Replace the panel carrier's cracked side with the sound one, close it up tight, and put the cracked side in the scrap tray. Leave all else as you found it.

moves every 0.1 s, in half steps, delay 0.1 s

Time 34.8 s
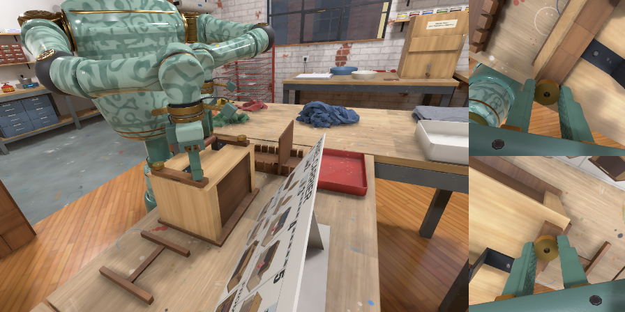C528 R476568350500600500525500403025e406513372 L474569415500600500486500401027e523502466

R499502499 L501500499499482499500
hold
R500500500500500500500
R500500500
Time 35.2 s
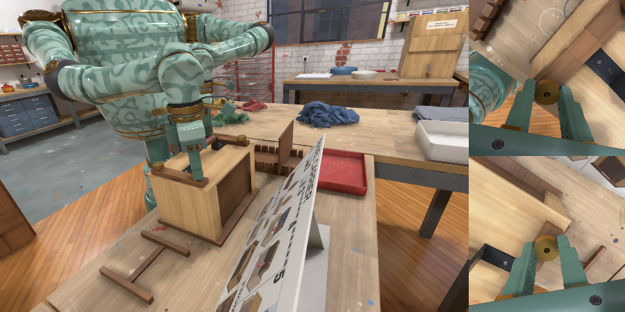C528 R476568350500600500530500405025e407516374 L474569415500600500501500400027e523501466

L501498499
R500496500500504500500 L501494499
R500492500500508500500 L501490499
hold
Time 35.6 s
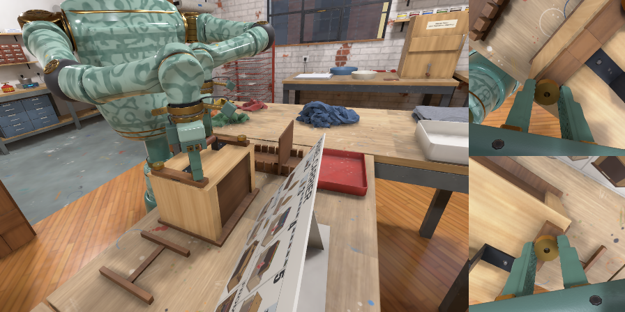C528 R476568350500600500529500404025e407516374 L474568415500600500501500400027e523501466

R500496500 L500494500
hold
hold
R500492500500520500500 L500492500500520500500
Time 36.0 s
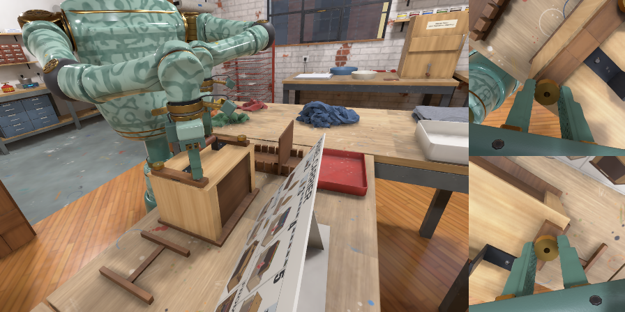C528 R476567350500600500527500404025e407516374 L474567415500600500501500400027e523500466

R500482500500542500500e501500501 L500484500500542500500
R500474500500564500500 L500474500500562500500
R500470500500578500500 L499470499500574500500e500498500
R500472500499576501500 L499472499500572500500e499500499
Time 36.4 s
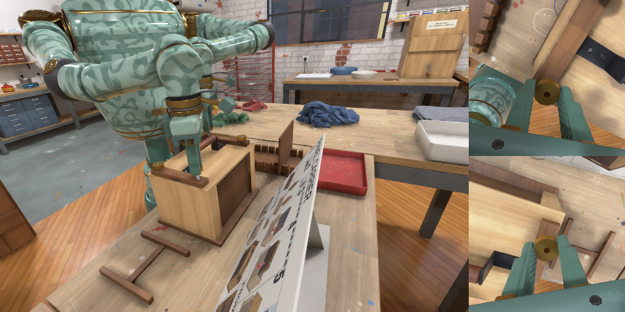C528 R476564350500600500500500400025e407516374 L474564415500600500474500403027e524500466

R501478504499568501500 L496480499501564499500e499504499
R504490513500566500500 L493488493501560499500e494508492
R509498520500570500500 L490498485500564500500e489516486
R514504525500582500500 L486502475500578500500e483522480
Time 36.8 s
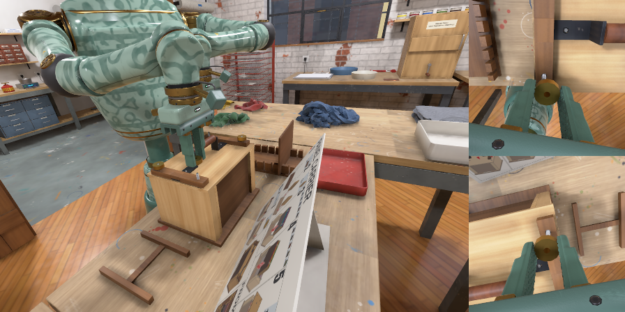C528 R477560351500600500450500414025e407514373 L473560414500600500431500427027e523500466

R519502529500594500500 L483504469500590500500e477526475
R519504532500602500500 L480504469501596499500e474528472
R517506531500600500500 L481506471499596499500
R513510524500596500500 L486512478499590499500
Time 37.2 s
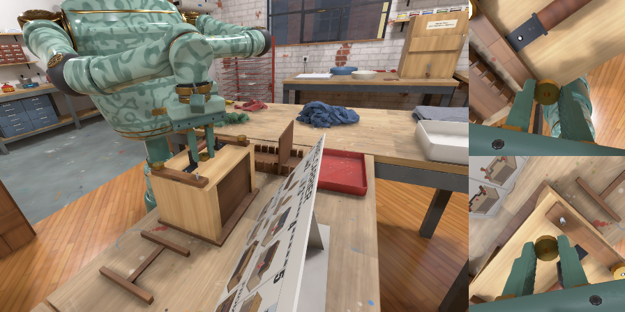C528 R480561357500600500407500463025e410514375 L470561408500600501402500482027e519506461

R507518515500594500500 L491520486499588499500
R503528508501596499500 L496528493500592500500e484544502
R500534503500598500500 L499534499500594500500e486550509
R499532501500592500500 L499534501500588500500e486546511
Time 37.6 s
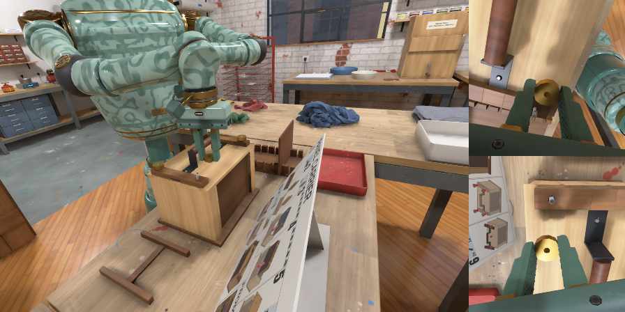C528 R482565361500600500405500531025e411515377 L468565404500600500411500546027e515513459

R499526501500576500500 L499528501499574499500e487536510
R499524499500554500500 L499524501499550499500
R499520501500530500500 L499520501499528499500
R500512500500514500500 L500512500500512500500
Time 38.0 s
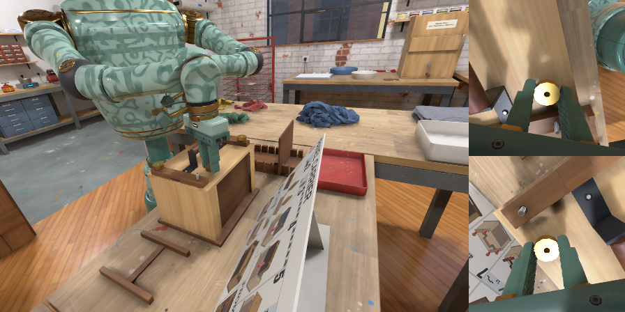C528 R482571361500600500436500577025e411517378 L468571404500600500447500585027e512521461

R500504500500504500517 L500504500500504500515
hold
L499498501
R499498501
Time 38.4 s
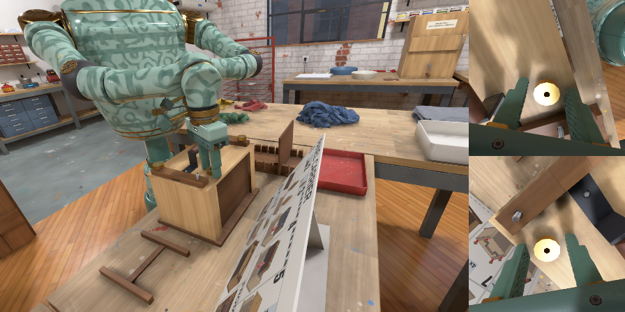C528 R482573360500600500441500581042e412517379 L468573404500600500452500588042e512522461

hold
hold
hold
R500484500500520500500 L501486501500518500500
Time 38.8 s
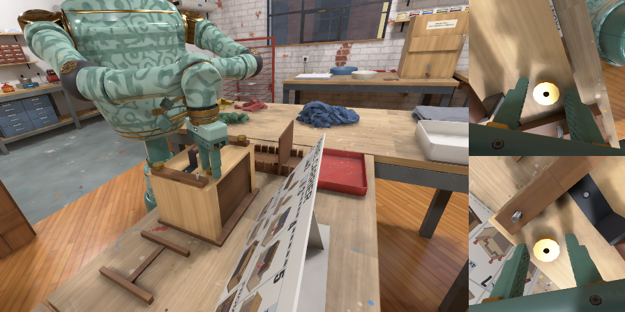C528 R482573361500600500441500581042e412517379 L468573404500600500452500588042e512522461

R499468501500544500500 L500468503501538499500
R499454501500562500500 L499454501501556499500
R497448500500574500503 L500448500500570500503
R492452500500576500500 L507454501500572500500e506488497
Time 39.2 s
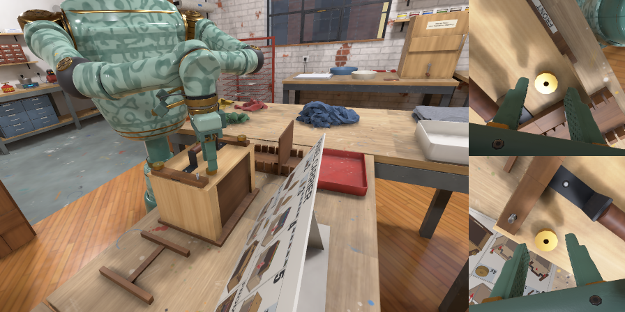C528 R482566361500600500471500596042e411516377 L468566404500600500481500598042e513519460

R480464500500574500500 L517466503500568500500e506498506
R466480498500572500500 L528480505500566500500e509506514
R453490496501576501500 L542490505501570499500e510512524
R439500496501588501500 L558498506501582499500e510520530
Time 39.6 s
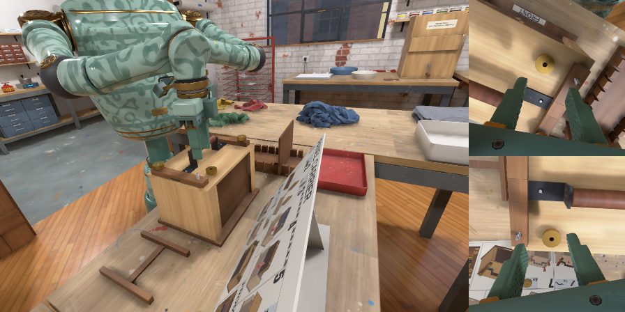C528 R477559360501600499525500597045e406514373 L473560405500600499532501595045e515518461

R429502498501598501500 L569500503500594500500e509526534
R422506505501604501500 L575506501500600500500e503532531
R424508509501606501500 L573508493501600499500e493532521
R428510516501602501500 L569508489501596499500e492524511
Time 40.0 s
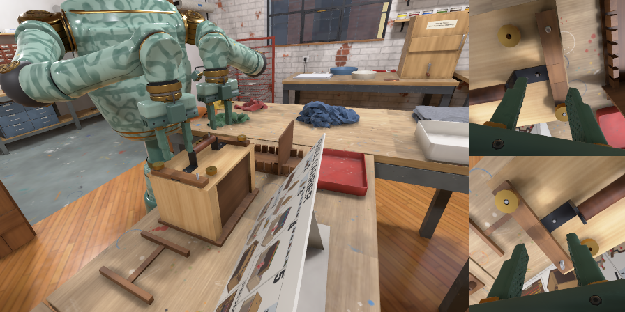C528 R463559360501600499583500556045e392516364 L488560405500600500584500554045e516523468

R434510519501592501500 L562510485500588500500e494512506
R449508518503572500500 L548508485499568499500
R465506513503552500500 L534504488499548499500
R482504507501526501500 L516502496499526499500
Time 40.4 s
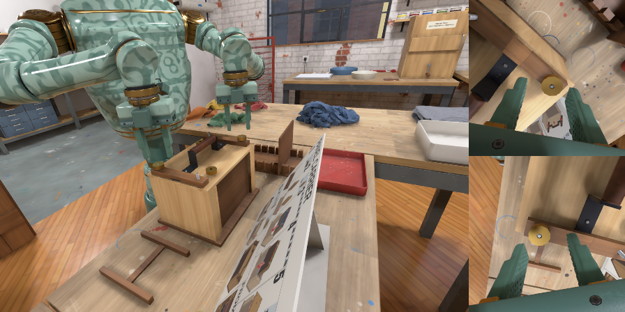C528 R451561363501600499600499499045e378514359 L499562402500600500600500499045e515526469

R493500504 L504502499
L500500500
R499500501501500501500
R500500500
